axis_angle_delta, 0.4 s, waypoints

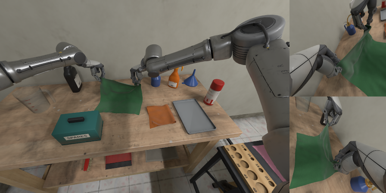R 734 -47 307, 0 0 -100, 80 60 0, 0, tips 18 45 133, 25 60 135, 7 59 134, -11 47 61. L 792 182 318, -1 0 -100, -73 68 0, 0, tips 18 -45 133, 25 -59 135, 7 -57 134, -11 -47 60. Base. Head -8 42. Camera 141 -11 735, 73 -10 -67, -14 -99 0

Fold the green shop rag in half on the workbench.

right position: 2.5 -0.7 -2.1; rotation: -0.16 -0.94 -0.31 0.2; gripper: 0.0; thumb: 0.0 0.3 -0.1; index: 0.0 -0.2 -0.1; middle: 0.0 -0.1 -0.1; ring: 0.0 0.0 0.0
left position: 2.4 -0.6 -2.1; rotation: -0.11 -0.10 -0.99 0.9; thumb: 0.1 -1.3 -0.5; index: -0.2 0.7 -0.3; middle: -0.1 0.6 -0.3; ring: 0.0 0.1 0.0
base: 0.0 0.0 0.0
